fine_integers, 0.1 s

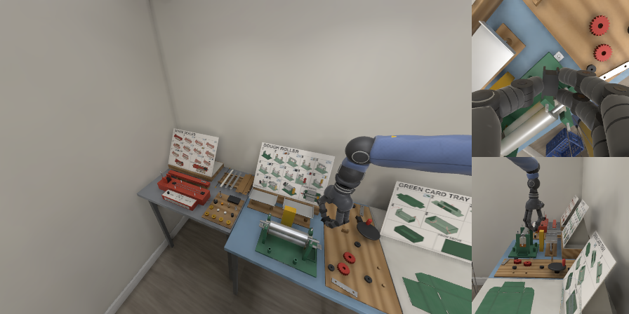R 698 -160 207, 0 -1 -100, -71 -71 1, 15, tips 0 -19 176, 15 19 178, -15 18 178. Base. Camera 138 31 827, 75 35 -56, 42 -91 -1
69836,-16013,20651,28945,-12029,2,1515,0,-1948,17608,1517,1855,17780,-1517,1780,17793,0,0,0

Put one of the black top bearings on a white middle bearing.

68168,-10996,20585,29832,-9546,-47,62,0,-112,16814,1517,437,17248,-1517,267,17200,-1,-7,2
